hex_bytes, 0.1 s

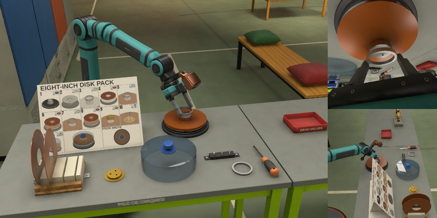R 73 723 1363, 44 81 -39, 66 0 75, 74. Base. Camera 814, -2 47 88, 100 3 0

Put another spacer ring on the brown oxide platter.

8107FD8198008008006A5800800800
